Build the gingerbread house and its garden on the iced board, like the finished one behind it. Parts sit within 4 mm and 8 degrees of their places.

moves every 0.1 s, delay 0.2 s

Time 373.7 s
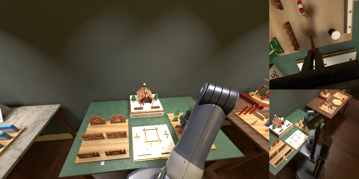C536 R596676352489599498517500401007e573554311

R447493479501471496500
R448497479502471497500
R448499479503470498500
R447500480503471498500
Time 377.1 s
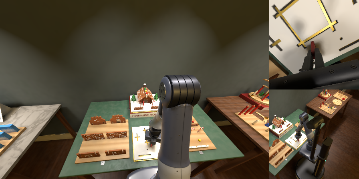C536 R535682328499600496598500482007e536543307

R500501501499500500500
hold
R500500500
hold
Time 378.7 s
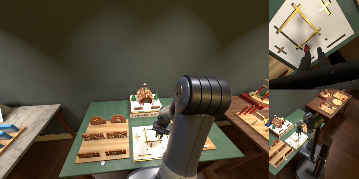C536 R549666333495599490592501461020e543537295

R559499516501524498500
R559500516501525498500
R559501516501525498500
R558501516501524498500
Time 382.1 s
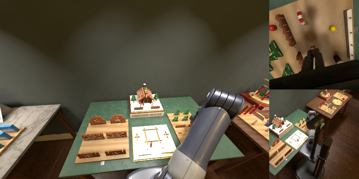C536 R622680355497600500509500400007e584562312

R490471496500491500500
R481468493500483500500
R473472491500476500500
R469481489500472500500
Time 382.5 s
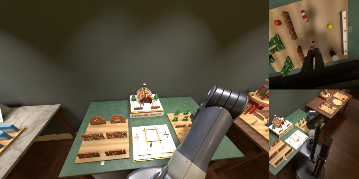C536 R619670353497600500518500402007e580557309

R468487488500471500500
R468489488500471500500
R469491489500471500500
R469492489500470500500
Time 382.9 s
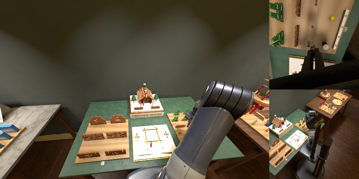C536 R606662349498600499557500418007e570547303

R468492489500470500500
R468492489500471500500
R468492489500471500500
R468492489500471501500
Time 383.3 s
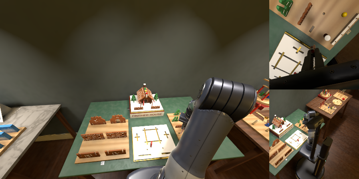C536 R592659344499600499587500451007e561541297

R469492489500471501500
R469492490500471500500
R469492490500471500500
R469492489500471500500
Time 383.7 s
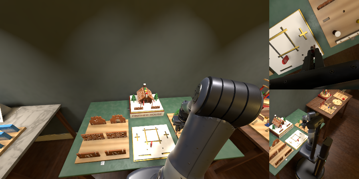C536 R578656339500600499600500494007e553537290

R469492489500471501500
R468492489500471501500
R469492489500471500500
R469492489500471500500
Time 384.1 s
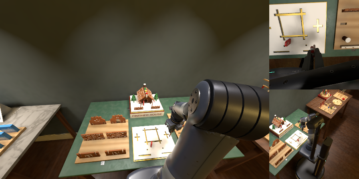C536 R564652334501600499592500538007e545534282

R468492489500471501500
R468492489500471501500
R469492490500471501500
R469494490500471501500
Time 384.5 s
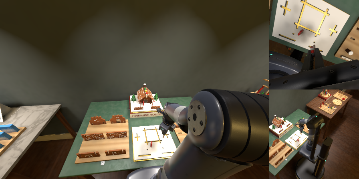C536 R550649329501600500566500575007e540532272

R468499489500471501500
R469506489500471501500
R470521490500472501500
R472536491500474501500
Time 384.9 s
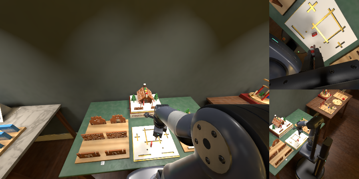C536 R536648325501600500527499596007e538532264

R481547494500482501500
R490549497500491501500
R496539498500496501500
R499527499
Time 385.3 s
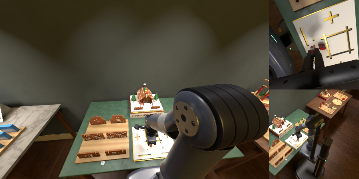C536 R526664321500600500494500600007e535533277

R501513499
hold
hold
hold
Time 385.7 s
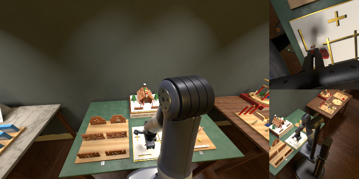C536 R525674321500600500492500600007e532537293

R500500500
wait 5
R502500500
hold
R501500500
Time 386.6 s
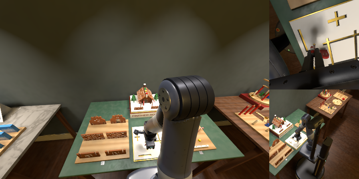C536 R525674321500600500492500600007e532537293

hold
hold
R500503500500500499500
R500506499
R500506499
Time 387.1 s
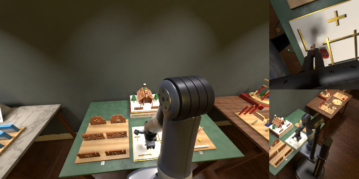C536 R526674321500600500492500600007e532537293

R501506500
R501507500
R500508500
R500505500
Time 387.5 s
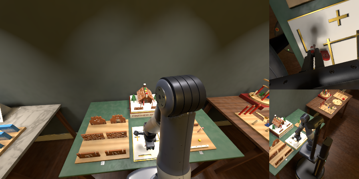C536 R526677321501600500492500600007e531538297

hold
hold
hold
R501500500500500500513
R500498500
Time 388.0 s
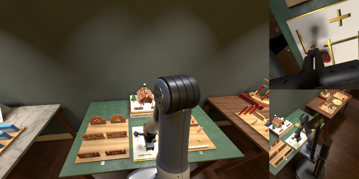C536 R526679321501600500492500600007e530540300

R500489500
R501478500
R504467500
R509464502
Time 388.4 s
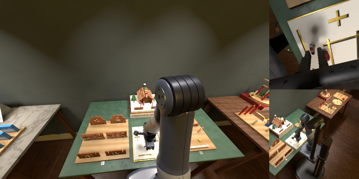C536 R525676321501600500492500600020e531539297

R528472508
R547484514
R558492517
R560498517500500500500
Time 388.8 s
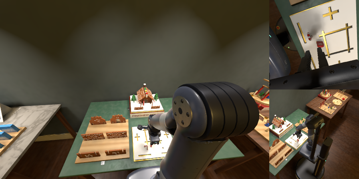C536 R534663324500600501492499600020e536533280

R559501517500500500500
R560502517500500500500
R561503517500500500500
R561504517
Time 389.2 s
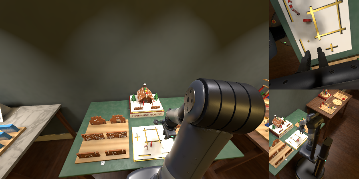C536 R559661331499600501492499600020e544534284

R560504518
R561503518500500500500
R561503517
R560504517
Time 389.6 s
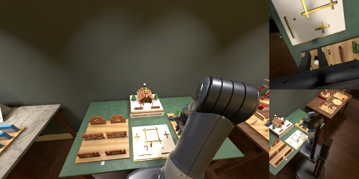C536 R585662339498600500492499600020e556539293

R560504517
R559504517500500500500
R559504517
R558506516
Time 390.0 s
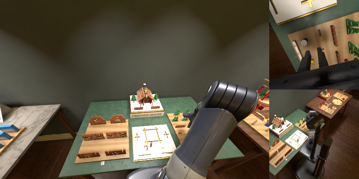C536 R611663347498600500492499600020e570546301

R553508515
R546511513
R532513509501500500500
R516514505
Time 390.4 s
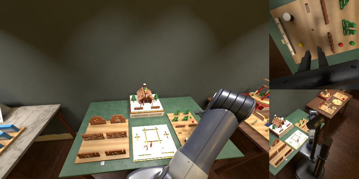C536 R636666355497600500492500600020e585558307

R505508502
hold
R499500499
R499500499
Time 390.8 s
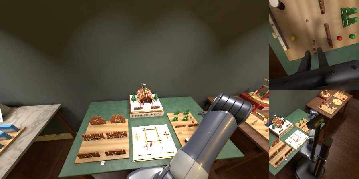C536 R643671357497600501492499600020e592566310

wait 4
R499499500
hold
R499499499
R499499499
hold
R499501499
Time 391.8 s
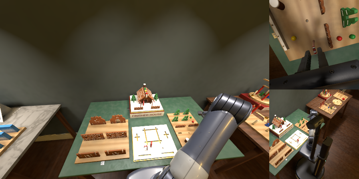C536 R642671357497600501492499600020e592566310

R499509499
R499517500
R498521500499501500500
R498518499499501500486
R499511499
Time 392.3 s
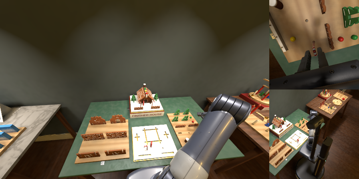C536 R642675357497600501492499600020e593568311

hold
hold
R499498499
R499490499
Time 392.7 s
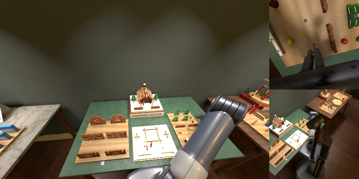C536 R642680357497600500493500600007e594571312

R498481499
R490472496
R480467492
R466469487
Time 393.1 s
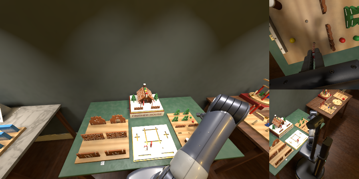C536 R641674356497600500493500600007e592568311

R454475483
R448482481
R446488480500499500500
R445492479
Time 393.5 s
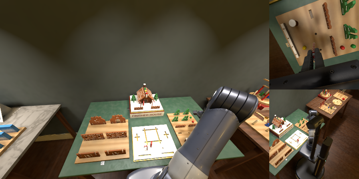C536 R625662350497600500493500600007e581555305

R445495479500500499500
R446498480
R445501480
R446505480
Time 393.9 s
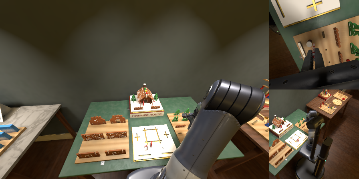C536 R601660341499600501493499600007e566543296

R446508480500500500500
R446511480
R449513480
R454516482500500500500
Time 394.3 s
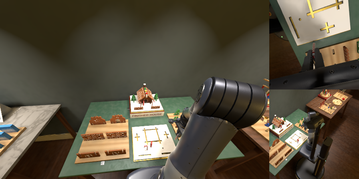C536 R577663332500600501493499600007e554537290

R461518486
R475519491
R489517496
R496510498
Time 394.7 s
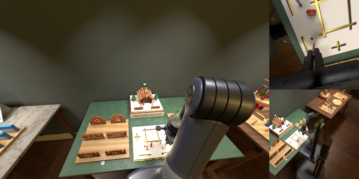C536 R559670325500600501492500600007e547536289

hold
hold
hold
hold
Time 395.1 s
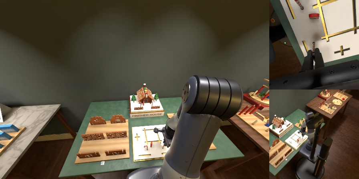C536 R557674324500600500493500600007e548538294

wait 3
R501500500
hold
R501500500
hold
hold
R500504500
R500507500499499500500
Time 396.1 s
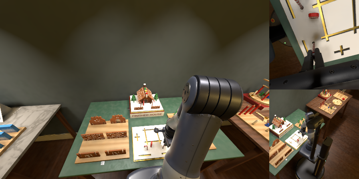C536 R557674324500600500493499600007e548538294

R500507499
R501506500
R501507500
R500508500
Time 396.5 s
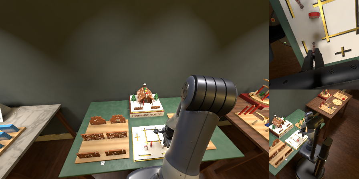C536 R557677324500600500492500600007e549539297

R500505500
hold
hold
R500500500500500500512
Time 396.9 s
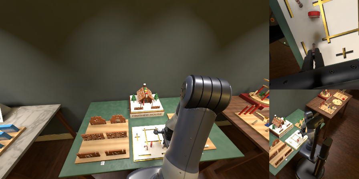C536 R557679324500600500492500600007e550541301

R500498500
R500489500
R501478500
R502469501
R507466505500500499500
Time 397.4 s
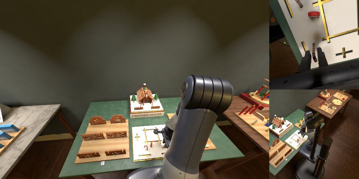C536 R557677324500600499492501600019e549539298

R522476519500500496500
R537491532500500492500
R545502539501500491500
R547507540501500491500
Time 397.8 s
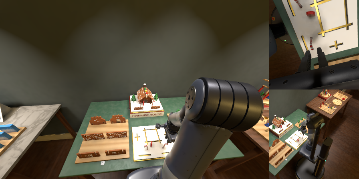C536 R562665328503600500492500600019e546535287

R547511540501500490500
R546512540501500490500
R546514540502500490500
R545515539502500491500
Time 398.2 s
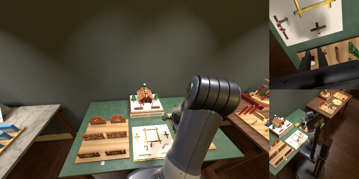C536 R581667345516599501492501600019e553541300

R540517535501500492500
R535518531501500492500
R524518520501500494500
R512517510501500497500
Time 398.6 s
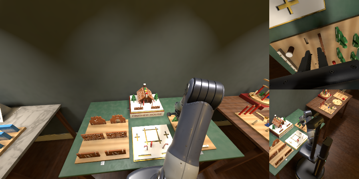C536 R600673362529596502492500600019e562551314

R504510503
hold
R500500499
hold
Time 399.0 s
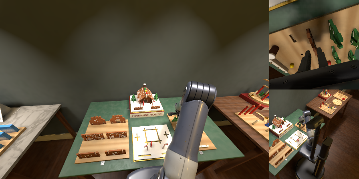C536 R607679368534594503492500600019e566558321

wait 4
R499499499
hold
hold
hold
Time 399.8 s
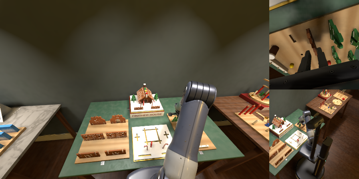C536 R607679368534594503492500600019e566558321

R499509499
R499519499
R499521499
R500518499501500499487
R500511499
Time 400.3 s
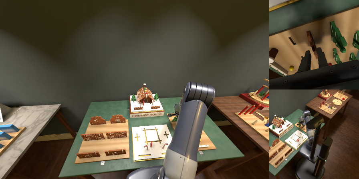C536 R607684368534594503492500600019e567560323

hold
hold
R500497499
R500489499
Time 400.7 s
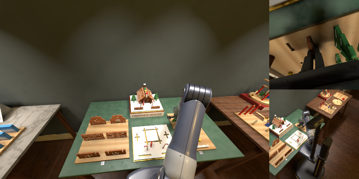C536 R607689368535594503492499600007e568563325

R498480499
R491470494
R482462488500500501500
R470462480
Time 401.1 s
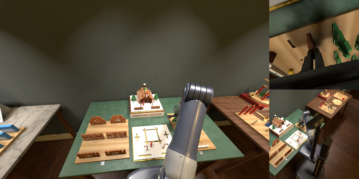C536 R607684368535594504492499600007e566561323

R461466474
R455472471499500501500
R453476469
R452478468
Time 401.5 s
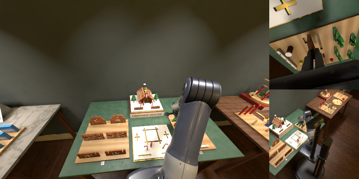C536 R595669360534594504492499600007e556547310

R451480468500500502500
R451483468
R451485468
R450487468499500501500
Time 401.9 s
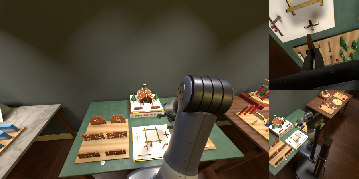C536 R574659346533594504492499600007e545537294

R449489467499500502500
R449492467
R449496467
R450504468499501502500
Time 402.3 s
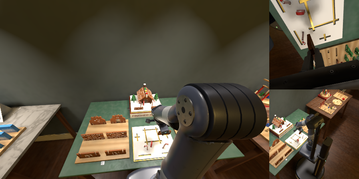C536 R552653332531595504492499600007e537533277

R453514469
R461531475
R470545481500500502500
R482550489
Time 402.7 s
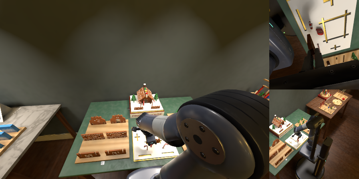C536 R531655318530595503492499600007e534532271

R490549494
R496539497499500501500
R499525498
R500512499
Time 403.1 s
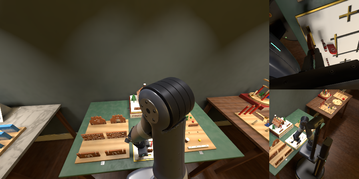C536 R522675312529596503492499600007e518539292

R500504500
R501500500
hold
hold
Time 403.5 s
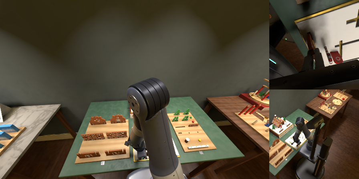C536 R521682312529596503492499600007e512543300

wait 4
R502500501
hold
hold
hold
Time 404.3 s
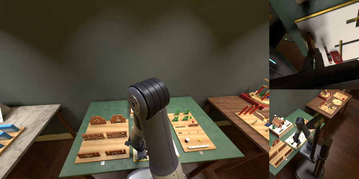C536 R521682312529596503492499600007e512543300

R501504500
R501509499
R502507499
R502503500
